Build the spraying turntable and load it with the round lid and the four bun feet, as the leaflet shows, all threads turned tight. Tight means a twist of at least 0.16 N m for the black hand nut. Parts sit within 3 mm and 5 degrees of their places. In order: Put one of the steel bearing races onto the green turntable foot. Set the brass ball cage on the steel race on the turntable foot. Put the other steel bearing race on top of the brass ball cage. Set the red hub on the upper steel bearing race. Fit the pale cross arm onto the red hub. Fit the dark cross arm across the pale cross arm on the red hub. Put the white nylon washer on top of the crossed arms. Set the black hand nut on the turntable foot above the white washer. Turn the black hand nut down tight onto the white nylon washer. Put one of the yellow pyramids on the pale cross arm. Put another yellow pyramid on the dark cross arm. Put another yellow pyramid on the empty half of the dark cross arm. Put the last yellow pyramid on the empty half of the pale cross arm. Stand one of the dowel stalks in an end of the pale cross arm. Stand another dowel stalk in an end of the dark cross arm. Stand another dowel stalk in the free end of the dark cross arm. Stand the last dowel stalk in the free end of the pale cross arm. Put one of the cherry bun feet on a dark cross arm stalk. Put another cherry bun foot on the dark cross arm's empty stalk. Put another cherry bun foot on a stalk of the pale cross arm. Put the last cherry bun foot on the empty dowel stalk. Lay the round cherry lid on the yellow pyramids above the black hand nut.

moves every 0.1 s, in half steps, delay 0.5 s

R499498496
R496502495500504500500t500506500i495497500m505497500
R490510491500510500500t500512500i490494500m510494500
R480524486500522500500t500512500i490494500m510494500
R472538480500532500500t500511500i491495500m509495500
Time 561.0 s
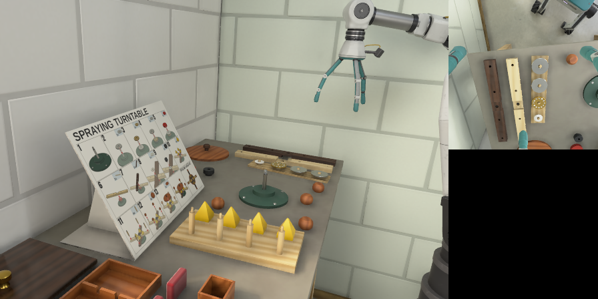C517 R605549557500600500416500445175t500404700i583548700m417548700e693490558

R464548477500540500500t500511500i490495500m510495500
R459554474500544500500t500511500i490495500m510495500
R457554475500546500500t500511500i491495500m509495500
R459552474500544500500t500511500i491494500m509494500e463504503
R461550474500540500500t500511500i491494500m509494500e465458485
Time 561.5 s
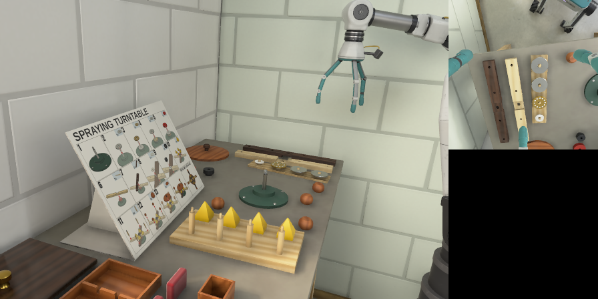C517 R603552556500600500413500451154t500417700i573542700m427542700e690490559

R466552476500534500500t500511500i490494500m510494500e464398458
R472554480501530502500t500511500i490495500m510494500e455364435
R477558485501528502500t500511500i490494500m510494500e443364425
R482574492501526502500t500511500i490494500m510494500e436400434
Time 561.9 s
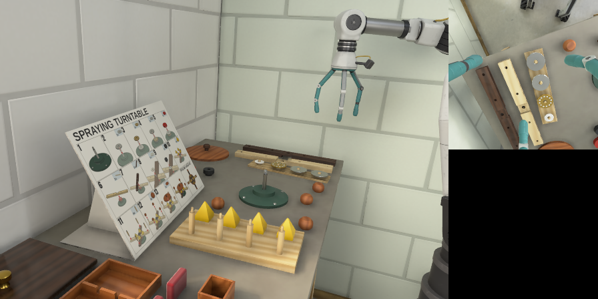C517 R598559553500600500405500470130t500429700i562536700m438536700e686491560

R488598496501520502500t500510500i490494500m510495500e431444455
R493618498501514502500t500509499i490494499m511494499e431486478
R496624501t500501500i499500500m501500500e435514498
R500614500t500505499i494497499m505497499e449534512
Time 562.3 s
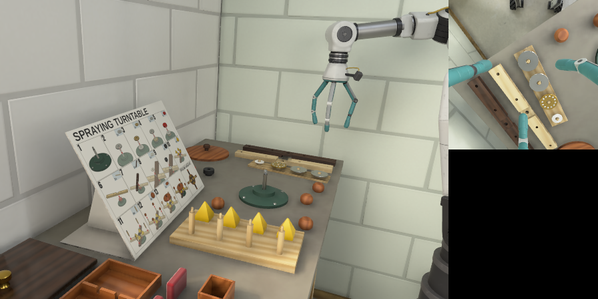C517 R591569548501600500400501491097t500446700i548528700m452528700e676474551

R498590501500500500500t500499500i501501500m498501500e468544522
R500562500498498501500e482540521
Re493528515
hold
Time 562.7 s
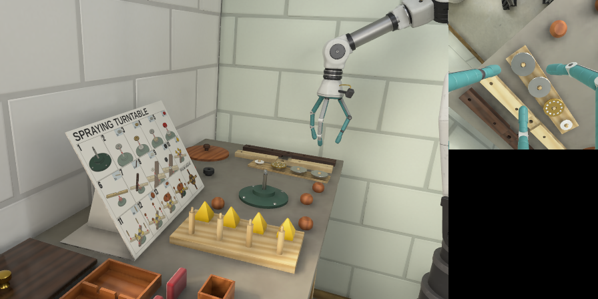C517 R589582548501600500400501502073t500457700i537521700m463521700e667467546

R499502496
R499500496
hold
hold
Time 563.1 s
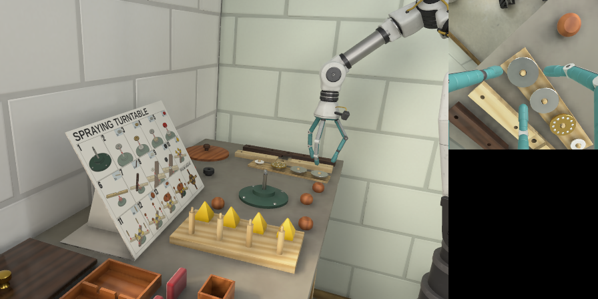C517 R589599548500600499400501503071t500458699i536521699m464521699e660472548

hold
hold
hold
hold
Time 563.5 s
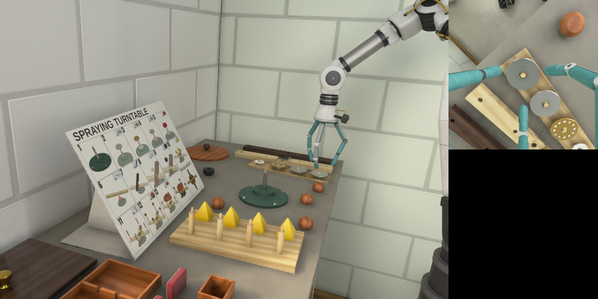C517 R589601548500600499400500502072t500458699i536521699m463521699e660473548

hold
hold
R501496496
hold
hold
R499496496
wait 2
R499498496500494500500
R499498498502484499500
R501498497502474499500
R501498497500464500500e515524518
R501500496500456500500e528540530
R501500497501452502500e536560540
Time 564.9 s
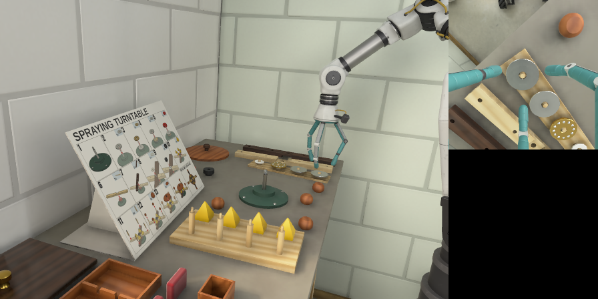C517 R589600548500600499400500502072t500458699i536521699m463521699e660473548

R499500498501450502500e538566541
R499498498501450502500e532562535
R499498498502448499500e530558532
R499498498502448499500
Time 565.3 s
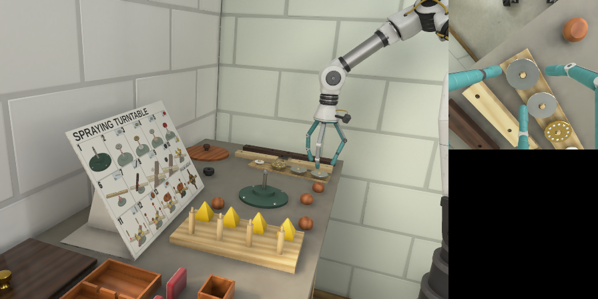C517 R589600548500600499400500491072t500458699i536521699m463521699e660474549

R499498498502448499500
R499498498501450502500
R501498497501450502500
R501498496501450502500
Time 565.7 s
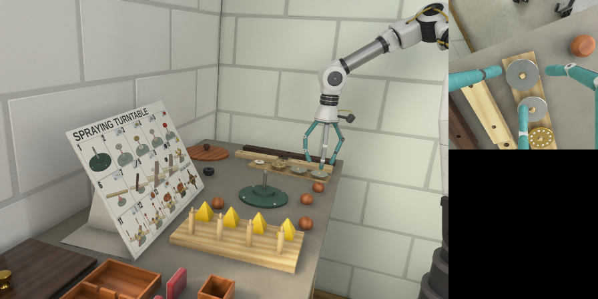C517 R589601548500600499408499461072t500458699i536521699m463521699e667484556

R501498496502450499500
R499500496502450499500
R499500498502450499500
R499500498500454500500
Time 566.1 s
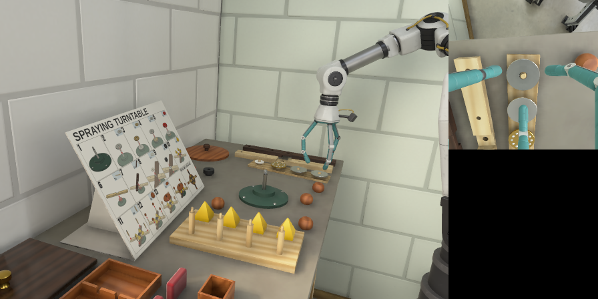C517 R589601548500600499423500437072t500458699i536521699m463521699e669489558

R499498498500462500500
R501498496500472500500
R501498496500482500500
hold
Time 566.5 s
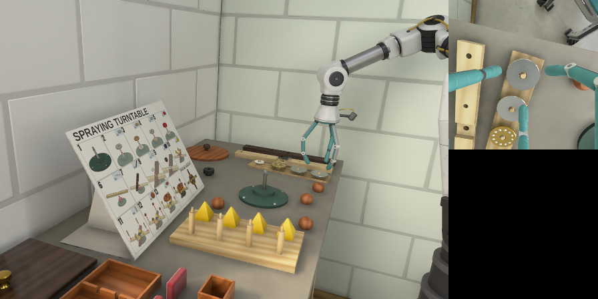C517 R589601548500600500443500418072t500458699i536521699m463521699e669490559

hold
R499498498
hold
hold
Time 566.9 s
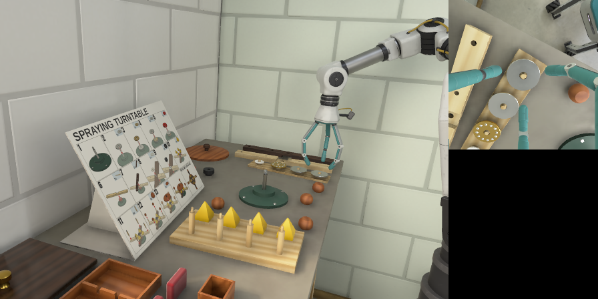C517 R589601548500600500460500408072t500458699i536521699m463521699e670492559

R499506498
R499516498
R499528498502500499500
R499534498
R499538496
R499538496
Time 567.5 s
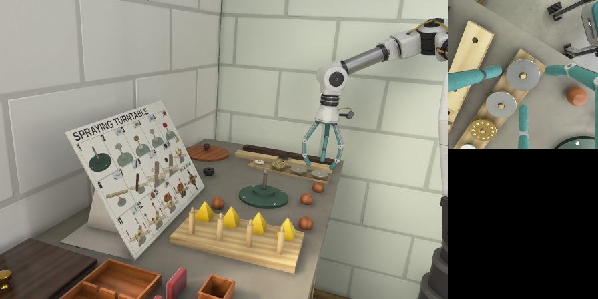C517 R589601548500600500464500407072t500458699i536521699m463521699e670492559

R501534497
R499526498
hold
hold
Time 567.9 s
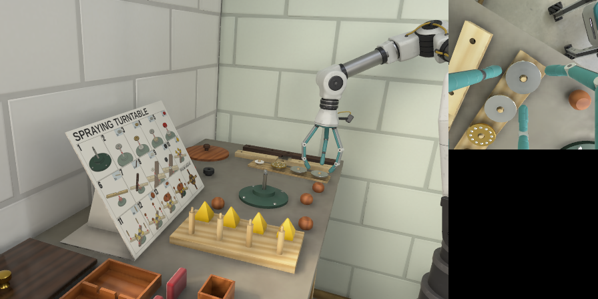C517 R589605548500600500464500407072t500458699i536521699m463521699e668494560

hold
R501502497
hold
Rm499500501
